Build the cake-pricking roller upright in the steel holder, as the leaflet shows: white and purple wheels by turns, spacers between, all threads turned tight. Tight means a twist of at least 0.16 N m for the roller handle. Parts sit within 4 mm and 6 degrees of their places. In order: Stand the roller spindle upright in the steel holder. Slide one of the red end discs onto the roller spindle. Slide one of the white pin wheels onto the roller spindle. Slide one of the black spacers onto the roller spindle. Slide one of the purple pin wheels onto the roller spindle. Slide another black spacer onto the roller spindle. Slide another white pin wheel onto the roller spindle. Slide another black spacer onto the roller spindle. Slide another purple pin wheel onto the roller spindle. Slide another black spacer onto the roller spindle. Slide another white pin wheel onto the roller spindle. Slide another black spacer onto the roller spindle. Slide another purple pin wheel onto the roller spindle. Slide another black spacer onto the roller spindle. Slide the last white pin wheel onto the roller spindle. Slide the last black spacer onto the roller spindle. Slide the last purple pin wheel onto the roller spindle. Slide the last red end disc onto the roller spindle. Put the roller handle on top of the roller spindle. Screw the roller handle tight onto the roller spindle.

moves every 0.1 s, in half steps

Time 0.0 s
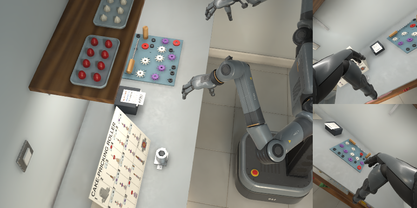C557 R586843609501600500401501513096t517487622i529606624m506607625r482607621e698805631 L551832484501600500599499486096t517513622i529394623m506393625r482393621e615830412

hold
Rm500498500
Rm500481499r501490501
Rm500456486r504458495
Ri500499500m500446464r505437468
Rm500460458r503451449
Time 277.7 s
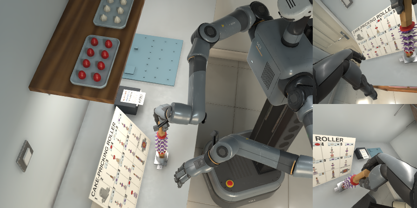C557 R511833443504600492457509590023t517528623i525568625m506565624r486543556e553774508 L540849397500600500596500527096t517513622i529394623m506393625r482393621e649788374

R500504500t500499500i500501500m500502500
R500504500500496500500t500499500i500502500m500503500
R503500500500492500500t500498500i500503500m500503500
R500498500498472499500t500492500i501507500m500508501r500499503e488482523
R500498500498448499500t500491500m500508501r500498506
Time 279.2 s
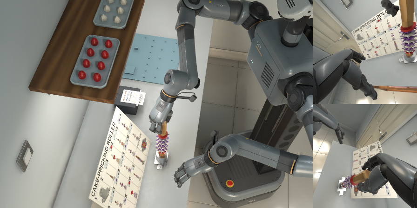C557 R512834443505600508444509418043t516517623i526577625m506576625r487540567e540768547 L540849397500600500596500527096t517513622i529394623m506393625r482393621e649788374

R500498500500406500500
R498498499498408499500
R497500500500412500500t500501500i500498499
R499500502500416500500t501506499i500496499m500497499r500500499
R502500501500432500500t500504500i500495500m500496500r500499500
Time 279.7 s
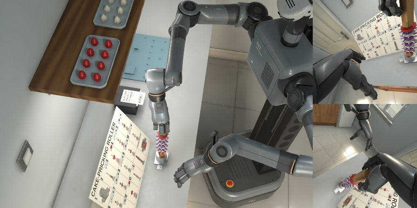C557 R512834443498600509521509403037t517520623i526574624m506574624r487540566e538778545 L540849397500600500596500527096t517513622i529394623m506393625r482393621e650788374

R503500500500462500500t500504500i500496500m500496500r500500501
Ri500496500m500496500r500500501
Rt500503500i500495500m500496500
Rt500503500m500496500
R499500502t500503500i500496500m500496500
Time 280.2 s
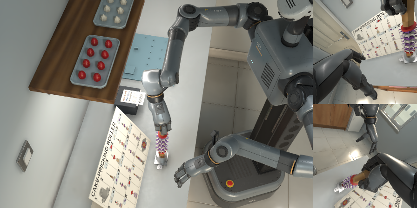C557 R512834443497600509530509405027t517524623i525567625m506568624r487540567e538780542 L540849397500600500596500527096t517513622i529394623m506393625r482393621e650788374

Rt500503500i500495500m500496500
Rt500500501i500499500m500496500
Rt500499500i500501500m500496500
Rm500495500
Rt501505499i500497500m500499500r500500499
Rt501510499i500494499m500499499r500500497
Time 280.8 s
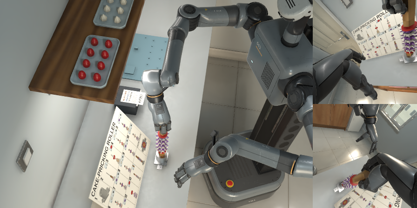C557 R512834443497600509530509405024t517524623i525566625m506563625r487540567e538780543 L540849397500600500596500527096t517513622i529394623m506393625r482393621e649788374

R500500500500510500500
R500500500500532500500t500509498m500497498r500500497
R500500500500556500500t501509497i499494498m500496498r500500497
R500500500500578500500t502510497i499493498r500500497
R500500500500590500500t502512498i499492498m500496499r500500497
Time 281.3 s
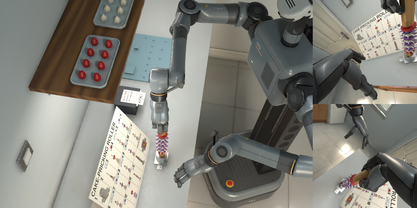C557 R512834443501600510492510401021t516526623i525566625m506563624r487540562e538776548 L540849397500600500596500527096t517513622i529394623m506393625r482393621e649788374

R500500500500594500500t502513497m500495498r500500497
R500500500498594499500t503515496i499491497e502484497
R501500498498598499500m500494498r500501498
R498500499500604500500r500501498
R498500499500610500500
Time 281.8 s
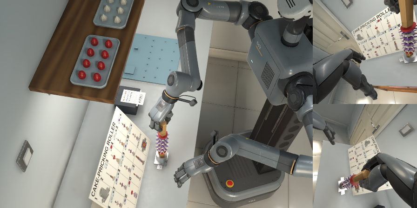C557 R512834443508600505417510444021t516527623i525566624m506562624r487541558e539770545 L540849397500600500596500527096t517513622i529394623m506393625r482393621e649788374

R500500497500610500500
R500500497500610500500i499491498m500495498r500501499e517498420
R500502497501610498500e526494412
R500502500501608498500e531496408
R500502500501608498500
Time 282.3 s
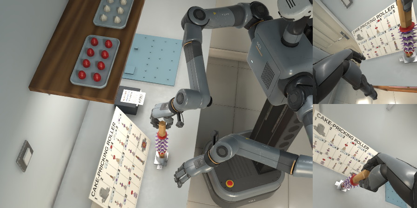C557 R511834443508600496409509541021t516527623i525565625m506562624r487542557e544769524 L540849397500600500596500527096t517513622i529394623m506393625r482393621e649788374

R500502500501600498500
R503504500501586498500e537520428
R503504500501556498500
hold
R502504501500504497500
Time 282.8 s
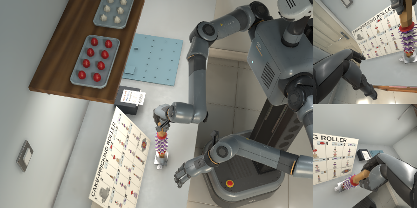C557 R511834442503600492451508587021t516527623i525565625m506562624r487542557e552773510 L540849397500600500596500527096t517513622i529394623m506393625r482393621e649788374

hold
hold
hold
R501504498500498497500t502511498i499493498m500497499
R501502498500494497500t501504499i500498499m500499499
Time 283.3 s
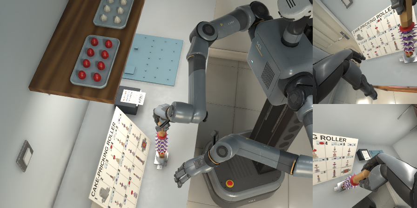C557 R511834443504600492451509587021t516527623i525565625m506562624r487542557e551773510 L540849397500600500596500527096t517513622i529394623m506393625r482393621e649788374

Rt500499500i500501500m500501500
R500504500500496500500t500499500i500501500m500501500
R500502500500496500500t500498500i500502500m500502500
R500502500500492500500t500498500i500502500m500503500
R500500500500474500500t500495500i501506500m500508500r500499502e490486523
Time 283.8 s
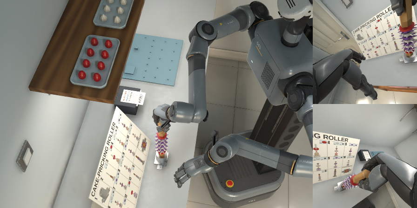C557 R511834442505600493446509584026t516524623i525568625m506565624r487542557e551773511 L540849397500600500596500527096t517513622i529394623m506393625r482393621e649788374

R500500500500450500500t500492500i501509500m500511501r500499505
R500496500500422500500t500494500i501507500m500509501r500498506
R500498500498402499500r500499506e470472577
R500498503498396499500r500500505
R502498501499394502500m500501500
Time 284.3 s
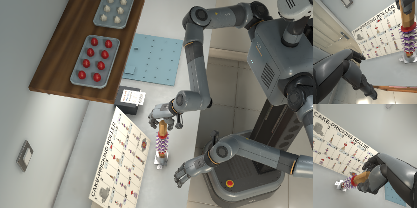C557 R511834442509600498404509525043t516517623i526577625m506576624r487540565e544767527 L540849397500600500596500527096t517513622i529394623m506393625r482393621e650788374

R502500501499394502500r500500502e478496583
R500500500500392500500
R500498500498392499500e487508568
R500500500498394499500
R500498500498398499500
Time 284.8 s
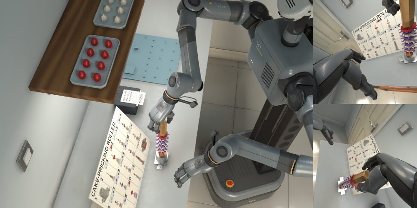C557 R512834443507600507427510432044t516517623i526577625m506576624r487540567e540768546 L540849397500600500596500527096t517513622i529394623m506393625r482393621e649788374

R500498500498404499500t501501500i500498500m500499500
R500498500498412499500t501503500e496522509
R500500500500420500500t500501500i500499500
R500500500499444502500t500504500i499494500m500495500
Rt500504500
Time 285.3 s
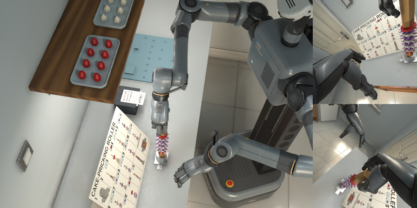C557 R512834443500600509493509401039t517519623i526574625m506574625r487540567e538775548 L540849397500600500596500527096t517513622i529394623m506393625r482393621e649788374

R499498502500496500500t500504500i499494500m500495500
R500498500t500504500i499494500m500495500
Rt500504500i499494500m500495500
Rt500504500i499493500m500495500
Rt500499500i500499499m500495500
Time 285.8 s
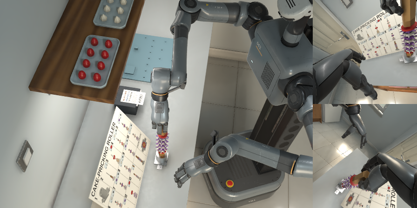C557 R512834443500600509494509401027t517523624i525566626m506566625r487540567e538775548 L540849397500600500596500527096t517513622i529394623m506393625r482393621e649788374

Rm500495500
Rm500495500
Rt500505499i500496499m500499499
Rt501512498i499494499m500498498r500500498
Rt501514497i499494499m500497498r500500497
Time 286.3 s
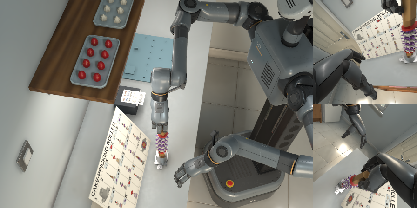C557 R512834443500600509494509401024t517523623i525565624m506563624r487540565e538775548 L540849397500600500596500527096t517513622i529394623m506393625r482393621e649788374

R500500500500516500500r500500497
R500500500500540500500i499493498m500495498r500500497
R502500501500564500500r500500497
R502500501500582500500r500500497e508462496
R500500500501592498500t502513498m500494498r500500497
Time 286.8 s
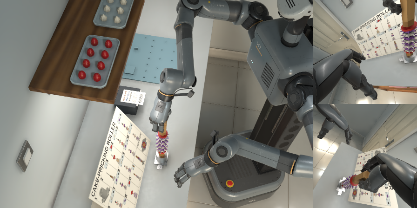C557 R512834443505600508445509417024t516524623i525565624m506563624r487540560e539769549 L540849397500600500596500527096t517513622i529394623m506393625r482393621e649788374

R498500499498598499500t503515497i499492498
R500500497498602499500t503516497i499491498m500493498r500501497e509480454
R500502500500604500500m500493497
R500502500500604500500
R500502500501604498500r500501499e519498422
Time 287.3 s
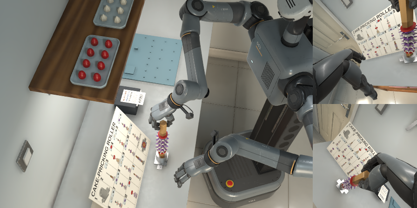C557 R511834443509600500400509496023t516524624i525565625m506563624r487541557e542765536 L540849397500600500596500527096t517513622i529394623m506393625r482393621e649788374

R501502498501604498500
R501502498501602498500
R501504498501604498500
R503504500501602498500e535528419
R504504501500598497500
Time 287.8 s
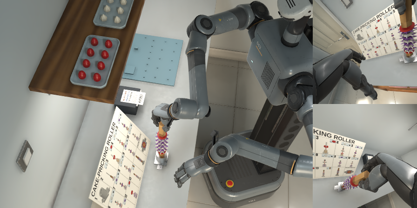C557 R511834443504600493439509579023t516524624i525565625m506563624r487542557e549770515 L540849397500600500596500527096t517513622i529394623m506393625r482393621e649788374

R503504500500586497500
R503506500501558496500e535520446
R503504500501526496500
R503504500
R502504501498502499500
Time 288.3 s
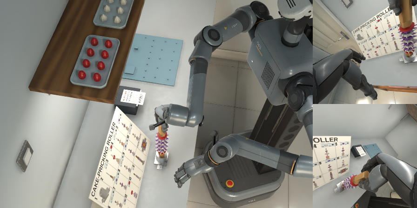C557 R511834443502600492470509595023t516524624i525565625m506563624r487542557e556774504 L540849397500600500596500527096t517513622i529394623m506393625r482393621e649788374

hold
R501504498
Rt503514497i499492498m500495498r500501500
R501504498501496498500t501506499i500497499m500498499
R501504498501494498500t500499500i500501500m500501500r500499500
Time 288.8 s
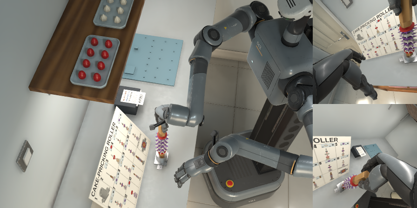C557 R511834443502600492469508595024t516523624i525565625m506563624r486543557e555774504 L540849397500600500596500527096t517513622i529394623m506393625r482393621e649788374

R501504498498494499500t500499500i500501500m500501500r500499500
R500504500498496499500t500498500i500502500m500502500
R500502500500496497500t500498500i500502500m500502500
R500502500500494497500t500496500i500505500m500505500
R500500500500478500500t500493500i501509500m500511500r500499505
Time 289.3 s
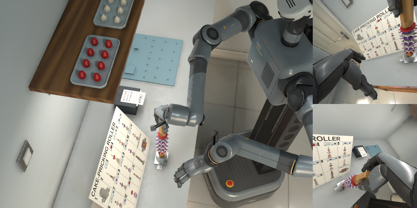C557 R511834442504600492463509592033t516519624i526570625m506568624r487542557e555773505 L540849397500600500596500527096t517513622i529394623m506393625r482393621e649788374

R500498500499458502500t501496500r500498506
R500498500499434502500t501499500r500498506
R500498500500414500500r500500505e471464563
R502498501500402500500r500500504
R502498501499400502500
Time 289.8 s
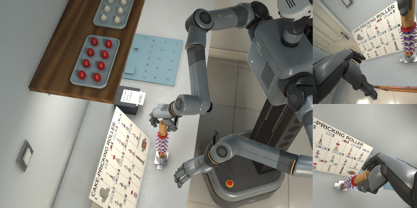C557 R511834442508600496411509544043t517517624i526576625m506576624r487540566e547766520 L540849397500600500596500527096t517513622i529394623m506393625r482393621e649788374

R502500501498400499500e475478581
R500500500498402499500
R500498500499400502500
R500500500500402500500e484506568
R500498500500402500500
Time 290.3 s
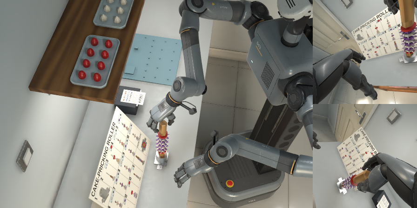C557 R512834443508600505411509455043t517517624i526576625m506576624r487540566e542764540 L540849397500600500596500527096t517513622i529394623m506393625r482393621e649788374

R500498500498400499500
R500500500498404499500e491518538
R497500500498408499500
R500498500500408500500
R500500500500408500500
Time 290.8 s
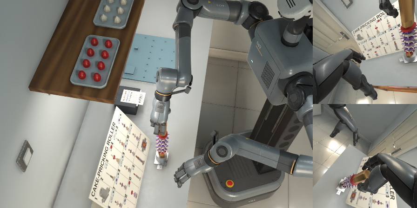C557 R512834443502600509479510403043t517517624i526576625m506576624r487540566e539770548 L540849397500600500596500527096t517513622i529394623m506393625r482393621e649788374

R500500500500412500500t500502500i500499500
R499500502500422500500t500507499i500497499m500498500r500500499
R502500501500440500500t500505500i500495500m500496501r500500501
R502500501500470500500t500504500i500495500m500496500r500500501
Rt500503500i500496500m500495500
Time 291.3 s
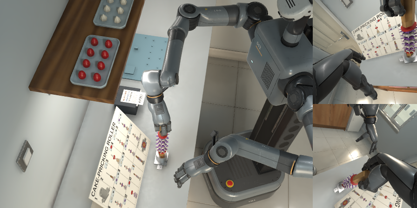C557 R512834443497600509530509405033t517523624i526571625m506572625r487540567e538779543 L540850397500600500596500527096t517513622i529394623m506393625r482393621e649788374

R502500501500498500500t500504500i500495500m500495500
Ri500495500m500495500
R499500502t500504500i500495500m500495500
Rt500499500i500501500m500495500
Rm500495500
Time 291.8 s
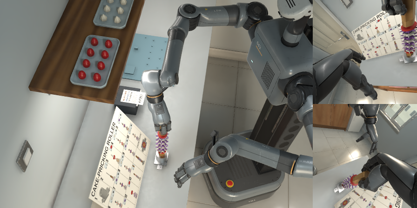C557 R512834443498600509531509405027t517524624i525568625m506565625r487540567e538780542 L540849397500600500596500527096t517513622i529394623m506393625r482393621e649788374

Rt500506499i500496499m500499499r500500499
Rt501513497i499493498m500498498r500500497
R500500500500512500500t501510498i500495499m500499499e501488508
R498500499500534500500t501509498i500495499m500497499r500500497
R500500500500556500500t501510498i500494499m500495498r500500497
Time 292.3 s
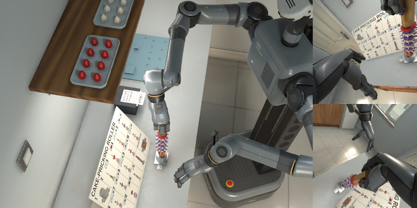C557 R512834443499600509514509401024t516526623i525567624m506566624r487540563e538777544 L540849397500600500596500527096t517513622i529394623m506393625r482393621e649788374

R500500500500576500500r500500497
R500500500500586500500t502511497r500500497e510444517
R501500498500590500500t502513497i499493498m500494498r500500497
R501500498500590500500t503515496i499492498m500493498
R501500498500596500500r500501498
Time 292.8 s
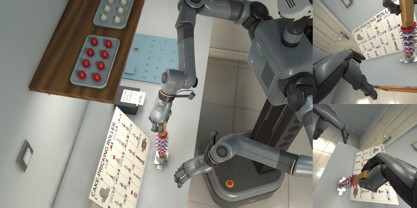C557 R512834443506600508439510422023t516526623i525567624m506565624r487540559e540765547 L540849397500600500596500527096t517513622i529394623m506393625r482393621e649788374

R498500499500600500500r500501498
R498500499498604499500e512482447
R498502499498604499500
R500502500500604500500r500501499e519494424
R500502500501604498500
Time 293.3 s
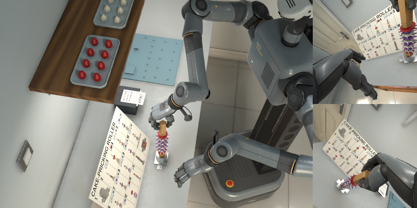C557 R511834443509600499401509505023t516526623i525567624m506565624r487542557e544761533 L540849397500600500596500527096t517513622i529394623m506393625r482393621e649788374

R500502497501604498500
R501502498501604498500e529520414
R503502500501594498500
R503504500502580497500
R502504501501550496500
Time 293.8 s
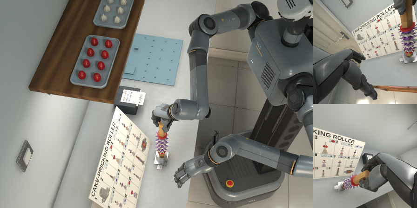C557 R511834442505600493437508577023t516526623i525567624m506565624r487542556e551767513 L540849397500600500596500527096t517513622i529394623m506393625r482393621e649788374

R502502501500520497500
hold
hold
Rt502510498i499494499m500496499r500501500
Rt502507499i500496499m500497499
R501502498500498500500t500502500i500499500m500499500r500499500
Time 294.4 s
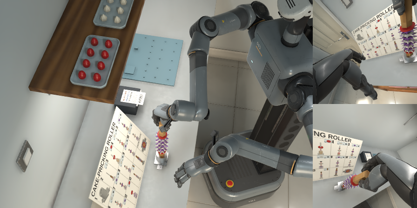C557 R511834443505600493440509579024t517525624i525567625m506565624r486543556e552768512 L540849397500600500596500527096t517513622i529394623m506393625r482393621e649788374

R501502498500494500500t500500499i500501500m500501500r500499500
Rt500499500
R500502500498496499500t500499500i500502500m500502500
R500502500500496500500t500498500i500503500m500503500
R500500500500492500500t500495500i501506500m500508500r500500502
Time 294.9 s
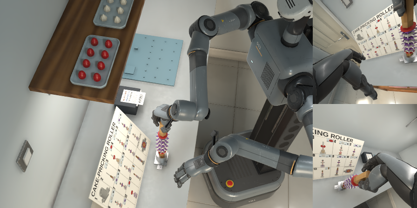C557 R511834442506600493436509576030t516523623i526570625m506569625r487542557e551768512 L540849397500600500596500527096t517513622i529394623m506393625r482393621e649788374

R500498500500472500500t500494500i501507500m500508500r500499505
R499498502500446500500m500506500r500499507e483476540
R499500502500420500500
R499498502499402502500r500500505
R502500501500394500500e475480584
